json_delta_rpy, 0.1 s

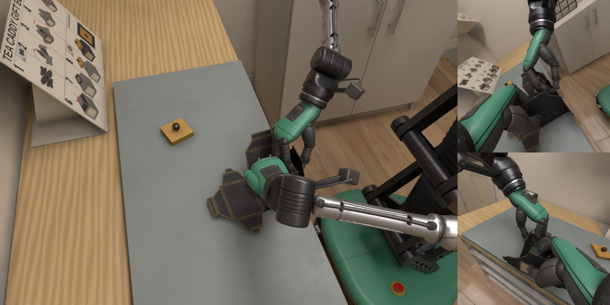R 458 9 85, -6 42 -91, 99 15 0, 0, tips 16 44 121, 20 57 124, 4 57 124, -12 56 122, -28 58 109. L 527 51 82, -8 -14 -99, -7 99 -13, 0, tips 15 -40 124, 21 -51 125, 3 -51 125, -12 -47 122, -27 -49 110. Base. Camera 712 455 742, -14 -62 -77, -97 25 -2

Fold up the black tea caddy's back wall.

{"right": {"position": {"x": 1.7, "y": 0.5, "z": -0.1}, "rotation": {"roll": 0.1, "pitch": 0.1, "yaw": -0.2}, "index": {"index_x": 0.3, "index_y": -0.4, "index_z": 0.9}}, "left": {"position": {"x": 2.3, "y": -0.3, "z": 0.0}, "rotation": {"roll": -0.1, "pitch": 0.1, "yaw": -0.8}}}
